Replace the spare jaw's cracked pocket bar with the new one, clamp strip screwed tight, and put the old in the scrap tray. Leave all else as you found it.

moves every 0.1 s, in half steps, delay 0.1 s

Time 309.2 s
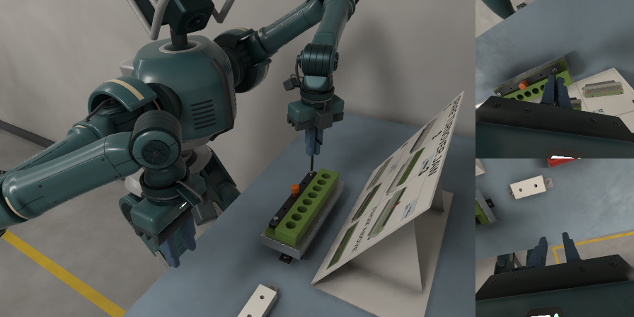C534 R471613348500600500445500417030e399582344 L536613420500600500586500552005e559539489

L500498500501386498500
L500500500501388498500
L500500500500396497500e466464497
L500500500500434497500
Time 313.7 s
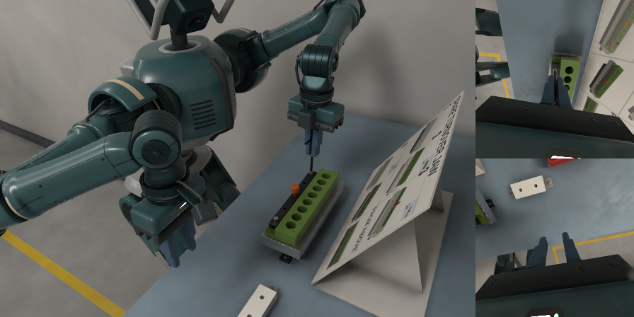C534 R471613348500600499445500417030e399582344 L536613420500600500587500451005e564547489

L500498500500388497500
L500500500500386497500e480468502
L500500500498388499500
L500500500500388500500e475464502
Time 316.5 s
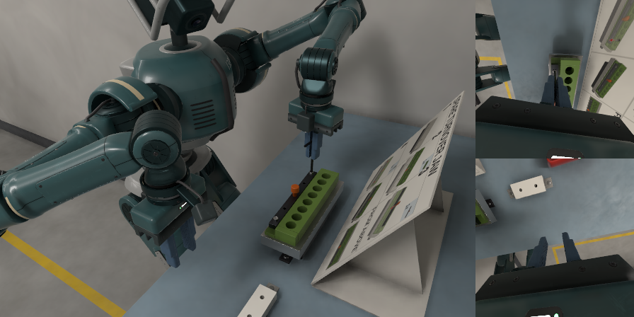C534 R471613348500600499445500417030e399582344 L536615420500600500555500416005e567553488

L498500499500612503500
L498500499500614503500e508524496
L498500499500614503500
L498500499499612504500
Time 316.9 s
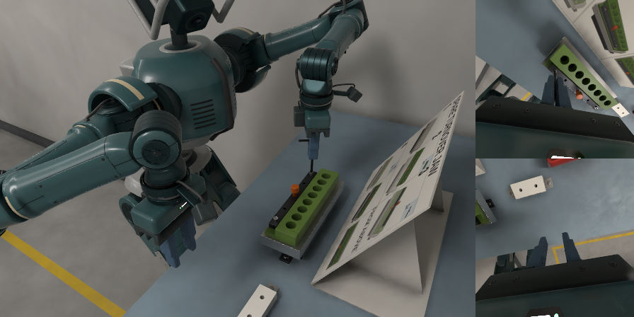C534 R471613348500600500445500417030e399582344 L536615420501600500473500404005e569558488

L498500499499612504500e507522498
L498500499500606503500
L498494499499564502500
L498486499499516502500
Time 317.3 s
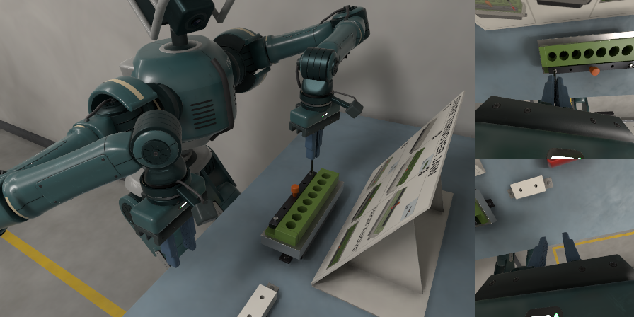C534 R471613348500600500445500417030e399582344 L536615420500600500412500452005e570562487

L498486499500458500500
L500496500501410498500e493476502
L502502501501390498500
L500500503500388497500
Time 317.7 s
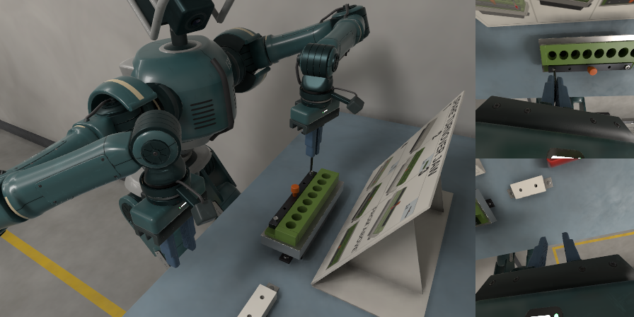C534 R471613348500600500445500417030e399581344 L536613420500600500440500420005e569558488

L499500502500388497500e490474505
L500500500500388497500
L500500500500386497500
L500500500498386499500e489472504
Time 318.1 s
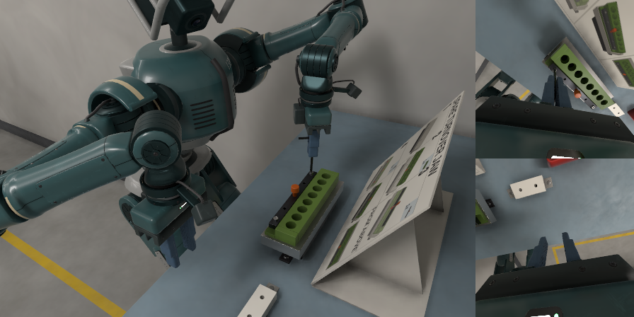C534 R471613348500600500445500417030e399582344 L536613420500600500530500405005e567553488

L500500500500386500500
L500498500501388498500
L500500500500388497500e482468503
L500500500500386497500
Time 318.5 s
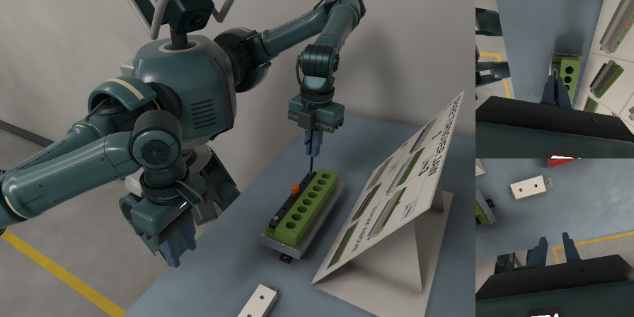C534 R471613348500600500445500417030e399582344 L536613420500600500587500450005e564546489

L500498500500388497500
L500498500501388498500
L500500500501388498500e476464501
L502500501500388497500
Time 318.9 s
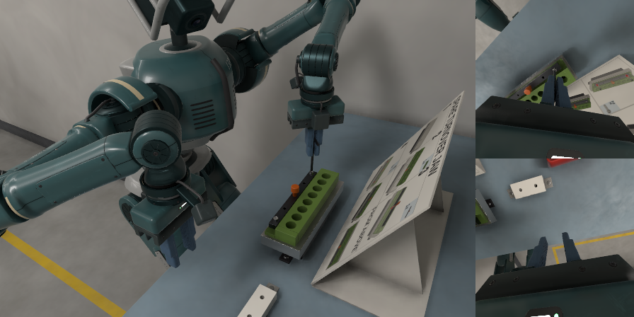C534 R471613348500600499445500417030e399582344 L536613420500600500595500532005e559540489

L500500500500386497500
L500500500500386497500
L500500500500388497500e466464497
L500500500501394498500
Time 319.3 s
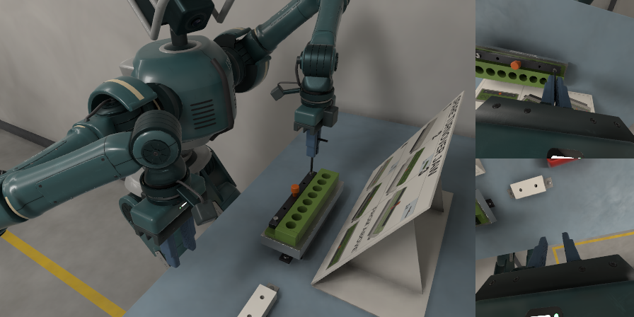C534 R471613348500600499445500417030e399582344 L536613420500600500538500592005e553532488

L500498500500434500500
L500498500500478500500
hold
hold
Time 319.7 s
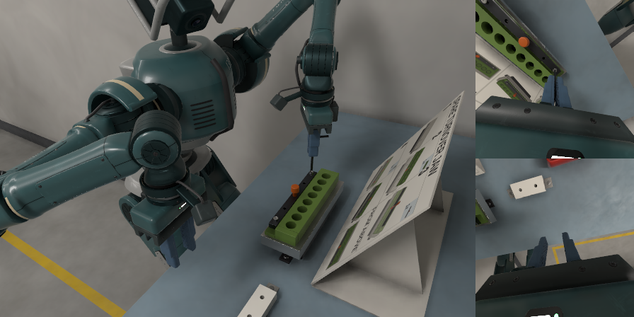C534 R471613348500600499445500417030e399582344 L536613420500600500499500600005e550530488

L500508500
L500516500500508500500
L500512500500548500500
L500504500499590502500
